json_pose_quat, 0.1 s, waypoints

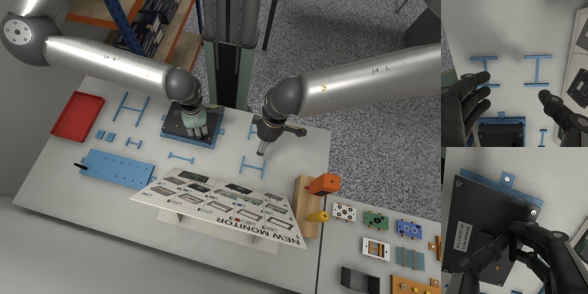R 324 -8 84, 0 1 -100, 90 43 0, 16, tips 0 -17 145, 23 4 143, 0 17 147, -23 4 143. L 330 226 129, -1 0 -100, 99 -11 -1, 69, tips 0 44 145, 23 -43 147, 0 -43 147, -23 -43 147. Base. Camera 621 170 789, -33 -11 -94, -26 96 -2
{"right": {"position": [0.324, -0.008, 0.084], "rotation": [0.003, -0.534, -0.845, -0.001], "gripper": 0.016, "thumb": [0.000, -0.017, 0.145], "index": [0.023, 0.004, 0.143], "middle": [0.000, 0.017, 0.147], "ring": [-0.023, 0.004, 0.143]}, "left": {"position": [0.330, 0.226, 0.129], "rotation": [0.004, -0.744, -0.668, 0.002], "gripper": 0.069, "thumb": [0.000, 0.044, 0.145], "index": [0.023, -0.043, 0.147], "middle": [0.000, -0.043, 0.147], "ring": [-0.023, -0.043, 0.147]}, "base": [0.000, 0.000, 0.000]}

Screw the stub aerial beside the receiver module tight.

{"right": {"rotation": [0.004, -0.531, -0.847, 0.001], "gripper": 0.020, "thumb": [0.000, -0.020, 0.145], "index": [0.023, 0.016, 0.146], "middle": [0.000, 0.018, 0.147], "ring": [-0.023, 0.016, 0.146]}, "left": {"rotation": [0.002, -0.744, -0.669, 0.001]}}
